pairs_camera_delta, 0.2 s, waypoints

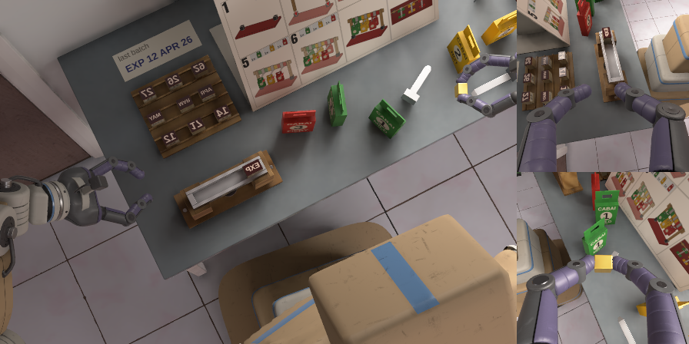R 354 -142 1237, -75 11 66, 2 -98 18, 14, tips 0 -15 145, 0 15 146. L -194 25 1189, 70 -12 71, 33 93 -17, 25, tips 0 21 146, 0 -21 147. Base. Camera 1377, 0 -18 -98

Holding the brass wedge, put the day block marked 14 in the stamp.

R: position x=+1 y=-1 z=+1 rotation rx=+0.0 ry=+0.0 rz=+0.0 grip=-13 thumb thumb_x=+0 thumb_y=+19 thumb_z=-10 index index_x=+0 index_y=-29 index_z=-16 | L: position x=+0 y=+0 z=+0 rotation rx=-0.1 ry=+0.2 rz=-0.1 grip=+1 thumb thumb_x=+0 thumb_y=+0 thumb_z=+0 index index_x=+0 index_y=+0 index_z=+0 | base forward=+68 left=-47 turn_left=+5.6
